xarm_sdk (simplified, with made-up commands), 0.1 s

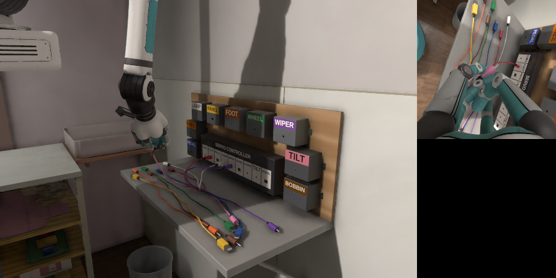R 422 30 174, 37 52 -77, 89 -43 13, 15, tips 0 -15 149, -20 6 99, 15 14 148, -5 10 145, 10 3 129. Base. Camera 85 -833 415, 51 83 -24, 85 -53 -2
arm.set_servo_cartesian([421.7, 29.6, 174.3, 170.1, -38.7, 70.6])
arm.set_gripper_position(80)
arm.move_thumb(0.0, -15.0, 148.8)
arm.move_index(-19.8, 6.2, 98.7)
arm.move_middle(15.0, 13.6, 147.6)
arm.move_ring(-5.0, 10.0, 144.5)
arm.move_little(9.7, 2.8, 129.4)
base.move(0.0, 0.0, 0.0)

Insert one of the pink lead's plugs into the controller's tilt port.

arm.set_servo_cartesian([428.6, -23.8, 174.6, 168.8, -38.2, 63.4])
arm.set_gripper_position(2)
arm.move_thumb(0.0, -8.5, 145.7)
arm.move_middle(14.8, 13.3, 147.4)
arm.move_ring(-3.1, 3.1, 140.9)
arm.move_little(9.5, 2.8, 129.7)
